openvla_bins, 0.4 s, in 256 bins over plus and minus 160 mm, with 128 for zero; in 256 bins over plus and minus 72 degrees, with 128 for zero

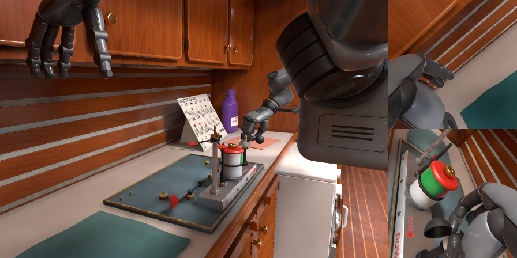R 214 43 1034, -26 94 22, -82 -9 -57, 0, tips 17 37 107, 24 52 109, 6 44 67, -13 42 59. L -182 -93 436, 0 98 20, 87 10 -49, 96, tips 17 13 122, 29 -106 123, 6 -107 125, -18 -107 121. Base. Camera 390, -1 -98 -20

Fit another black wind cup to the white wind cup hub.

128 133 129 127 128 129 0 128 128 128 128 128 128 128 128 128 128 128 128 128 128 128 128 128 128 255 128 128 128 128 128 128 128 128 128 128 128 128 128 128 128
